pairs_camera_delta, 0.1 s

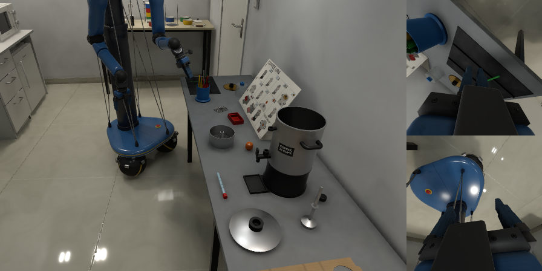R -541 -200 1847, -14 75 64, -65 42 -64, 94. L -86 -387 1788, 43 84 34, -47 -11 88, 14. Base. Camera 1520, 3 -83 -56

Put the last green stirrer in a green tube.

R: position x=+0 y=+0 z=+0 | L: position x=-5 y=-17 z=+32 rotation rx=+14.4 ry=+13.8 rz=+0.0 | base forward=+0 left=+0 turn_left=+0.0
